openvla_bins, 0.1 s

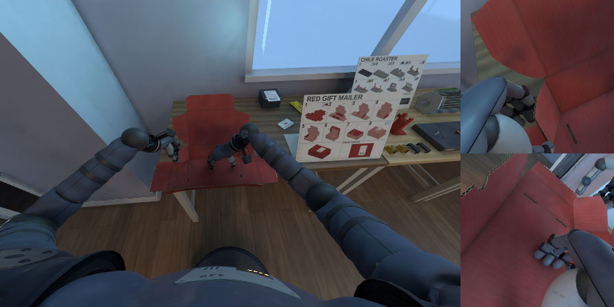R -35 61 701, -1 61 79, -100 4 -4, 75, tips 15 1 124, 21 92 125, 4 90 125, -12 93 121, -27 92 108. L -227 12 673, 29 67 68, 9 69 -72, 35, tips 15 -23 124, 21 -73 125, 4 -72 125, -12 -72 122, -28 -74 109. Base. Head 5 52. Camera 1405, 0 -62 -78

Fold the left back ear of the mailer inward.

128 128 128 128 128 128 212 128 128 128 128 128 128 128 129 127 128 128 128 128 128 128 137 130 127 133 123 132 89 128 128 128 128 128 128 128 128 128 128 128 128 128 128 128 128 128 128 128 128
